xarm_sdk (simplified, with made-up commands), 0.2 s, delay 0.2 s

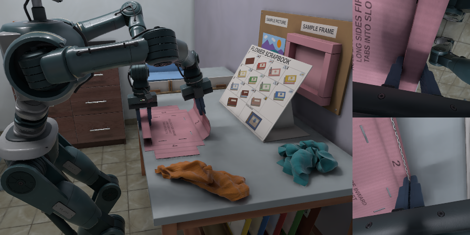R 548 -56 70, 25 -1 -97, 96 -9 25, 1. L 334 28 13, 2 -1 -100, -100 7 -2, 29. Base. Camera 204 -1023 503, 22 89 -41, 97 -25 -2
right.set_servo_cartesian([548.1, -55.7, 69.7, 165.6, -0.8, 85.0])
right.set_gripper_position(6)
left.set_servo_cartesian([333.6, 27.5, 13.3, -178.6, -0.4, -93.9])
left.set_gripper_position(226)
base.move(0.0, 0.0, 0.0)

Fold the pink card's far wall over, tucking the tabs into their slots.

right.set_servo_cartesian([535.3, -56.9, 45.9, 143.8, -0.5, 85.7])
right.set_gripper_position(0)
left.set_servo_cartesian([334.2, 28.9, 1.3, -179.4, -0.1, -93.2])
left.set_gripper_position(185)
base.move(-0.3, -0.2, 0.0)
